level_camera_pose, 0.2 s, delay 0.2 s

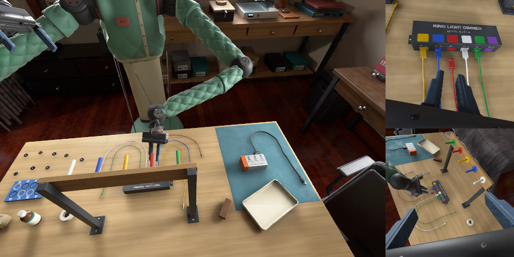R -472 235 540, 62 63 -46, -24 -41 -88, 110. L -184 722 467, -8 71 -70, -99 1 13, 21. Camera 1533, 0 74 67, 100 1 0
R382559385562563454476459412110 L454680367492571430401501513021

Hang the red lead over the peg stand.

L457680379472573438410501543021
